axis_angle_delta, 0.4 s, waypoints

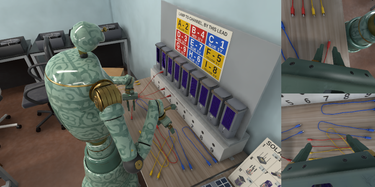R 360 -273 152, 37 1 -93, 0 -100 -1, 110. L 291 43 76, -23 -45 -86, -89 46 -1, 28. Base. Camera -108 -829 981, 38 68 -63, 85 -53 -6

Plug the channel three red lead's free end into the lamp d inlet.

right position: 0.0 0.0 0.0
left position: -1.4 -0.9 -3.1; rotation: 0.00 0.00 -1.00 4.5
base: 0.0 0.0 0.0
